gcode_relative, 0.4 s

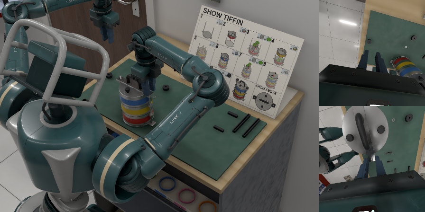R 391 -3 177, 0 0 -100, 100 -1 0, 20. L 512 304 197, 1 0 -100, -1 -100 0, 21. Base. Camera -457 -809 1177, 55 49 -68, 63 -78 -6

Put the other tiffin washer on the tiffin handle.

T1 G91 G1 X-0.1 Y-43.4 Z29.7
T2 G91 G1 X0.1 Y-54.7 Z-36.2
